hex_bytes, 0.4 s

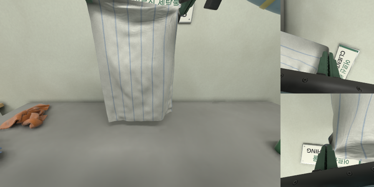R 153 -120 454, -1 37 93, -94 31 -14, 2. L -173 -153 448, -1 37 93, -2 -93 37, 2. Base. Head 0 24. Camera 413, 0 40 91, 100 0 0

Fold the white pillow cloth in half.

800800800800800800FA4800800800800800800FFFB877F3817800800
